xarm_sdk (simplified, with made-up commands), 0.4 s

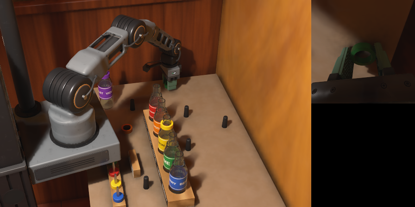R 539 338 22, 1 0 -100, 1 100 0, 42. Base. Camera -97 -1098 1178, 29 72 -63, 93 -37 0
arm.set_servo_cartesian([538.6, 337.6, 22.0, 180.0, 0.3, 179.4])
arm.set_gripper_position(376)
base.move(0.0, 0.0, 0.0)

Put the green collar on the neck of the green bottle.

arm.set_servo_cartesian([524.3, 296.1, 84.2, 180.1, 0.1, 178.6])
arm.set_gripper_position(332)
